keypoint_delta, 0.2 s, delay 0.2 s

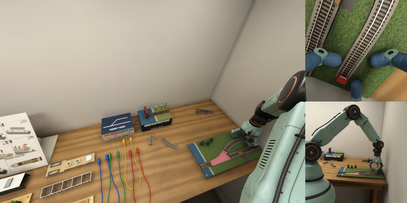R 552 660 378, 1 100 -2, -28 2 96, 47, tips 0 -32 133, 27 16 132, -27 16 132. Base. Camera 682, 0 68 73, 100 0 0

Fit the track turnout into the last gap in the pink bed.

R469466520523504525529490535t500499500i500500500m500500500 B500500500
